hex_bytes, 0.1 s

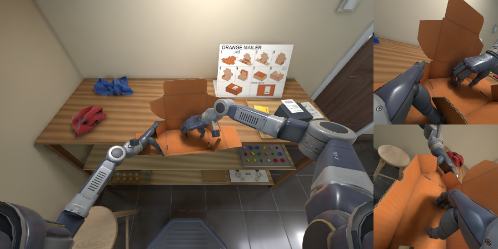R 32 595 420, -1 100 5, -99 -1 13, 61, tips 10 6 123, 22 80 125, 4 84 125, -13 85 121, -28 87 109. L -98 589 403, 83 54 14, 5 18 -98, 96, tips 15 36 106, 21 -131 106, 4 -130 108, -13 -131 104, -31 -125 83. Base. Head 0 50. Camera 1411, 0 77 64, 100 0 0

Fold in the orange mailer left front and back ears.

8008008008008008006058008008008008008008008008008008008008008008008048098198427DE7F2000800800800800800800800800800800800800800800800800800800800800
